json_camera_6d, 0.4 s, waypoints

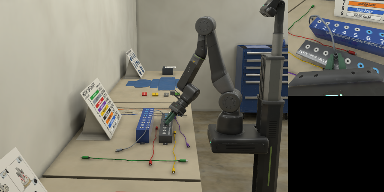R 128 147 1916, -65 76 -5, -33 -23 92, 13. Base. Camera 1487, -2 -97 -25
{"arm": {"position": [0.128, 0.147, 1.916], "rotation": [-0.683, -0.613, -0.396, -0.327, -0.227, 0.917], "gripper": 0.013}, "base": [0.000, 0.000, 0.000]}

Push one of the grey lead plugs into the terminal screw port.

{"arm": {"position": [0.127, 0.145, 1.916], "rotation": [-0.678, -0.618, -0.397, -0.327, -0.230, 0.917], "gripper": 0.028}, "base": [0.000, 0.000, 0.000]}
